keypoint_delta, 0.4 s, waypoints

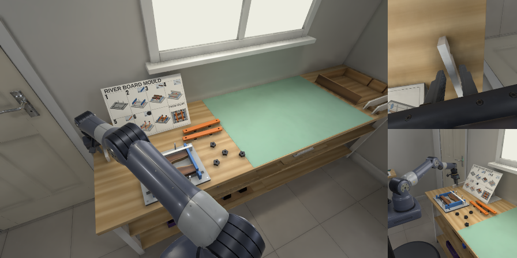R -450 701 554, -9 98 15, -86 -1 -51, 26. Base. Camera 1524, 0 71 71, 100 0 0

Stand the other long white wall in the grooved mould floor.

R499500500480500487524500513 B500500499
